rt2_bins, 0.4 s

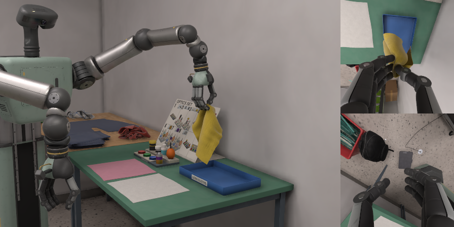R 647 -251 104, 0 1 -100, -89 -46 -1, 33, tips 0 -26 145, 23 24 147, 0 25 147, -23 24 147. L 656 451 326, 14 10 -98, 28 95 14, 0, tips 0 4 142, 23 -14 147, 0 -13 148, -23 -14 146. Base. Camera 1634 -844 566, -67 73 -17, 74 68 0

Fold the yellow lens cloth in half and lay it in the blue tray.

0 128 128 128 128 128 128 186 128 128 128 128 128 128 128 128 128 128 128 128 128 128 128 128 128 128 255 128 128 128 128 128 128 128 128 128 128 128 128 128 128 128
